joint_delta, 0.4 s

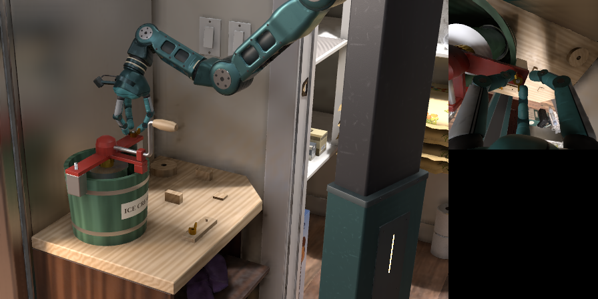R joints -15 37 72 41 -100 107, 547 197 246, 0 0 -100, 15 -99 0, 26, tips 0 -24 154, 18 10 153, -16 9 152. Torso joints 820. Base. Camera -929 1229 941, 67 -63 -39, -67 -74 2

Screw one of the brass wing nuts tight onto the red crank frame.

R493463567457571638496t500508497i500500500m498501501 B500500500
